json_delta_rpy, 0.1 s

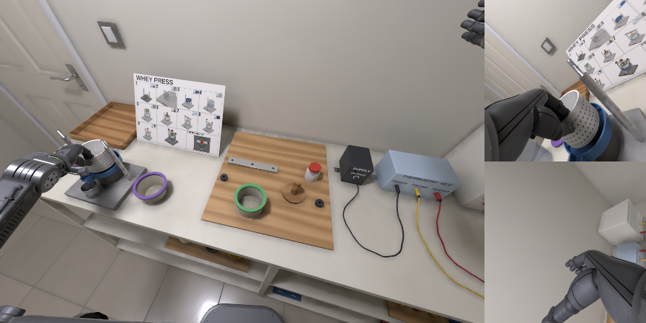R 518 -310 1444, 96 29 0, 28 -90 -33, 81, tips 13 -10 103, 18 89 104, 3 90 105, -11 90 102, -24 88 86. L 519 534 1018, 36 13 -93, -88 -28 -38, 0, tips 12 -33 105, 20 -46 105, 5 -45 105, -8 -36 47, -18 -35 43. Base. Camera 130 5 1494, 66 3 -75, 5 -100 0

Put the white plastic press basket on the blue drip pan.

{"left": {"position": {"x": 0.0, "y": -0.1, "z": -3.3}}}
